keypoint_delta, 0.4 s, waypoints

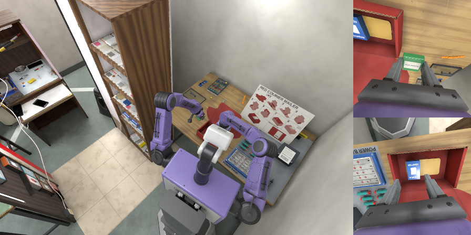R 310 1175 686, -2 100 0, -75 -1 66, 64. L 175 1163 838, 30 91 29, -68 0 73, 49. Base. Camera 1442, 0 82 58, 100 0 0

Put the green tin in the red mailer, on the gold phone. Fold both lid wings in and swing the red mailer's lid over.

R564482433500504525463492453 L564508422502501495496501501 B500500500
